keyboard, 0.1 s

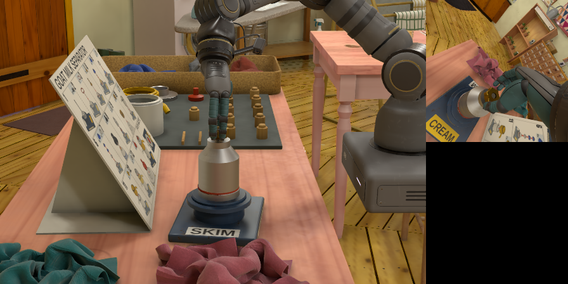R 11 349 1152, -1 100 1, -6 1 -100, 40, tips 13 13 105, 18 65 105, 3 65 105. Base. Camera 1343, 0 31 95, 100 0 0

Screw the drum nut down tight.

> q12 x6 index 0 -5 0 middle 0 -4 0
